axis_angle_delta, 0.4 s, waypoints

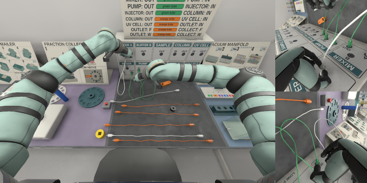R 548 -25 989, 71 -18 -68, 0 97 -26, 13, tips 15 21 91, 14 57 91, 5 36 62. L 664 75 1075, 76 19 -63, -2 96 27, 4, tips 17 -27 91, 16 -48 92, 5 -38 52. Base. Head 0 46. Camera 124 -1 1390, 62 0 -78, 0 -100 0

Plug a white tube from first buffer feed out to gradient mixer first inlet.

right position: 0.0 0.0 0.0; gripper: 1.3; thumb: 0.0 -0.1 -0.1; index: 0.0 -0.1 0.0; middle: 0.0 0.0 -0.1
left position: 0.3 0.1 0.2; rotation: 0.00 -0.96 -0.27 15.2; gripper: 0.0; thumb: 0.0 -1.6 -0.9; index: 0.2 1.5 -1.0; middle: 0.0 0.1 0.1
base: 0.0 0.0 0.0
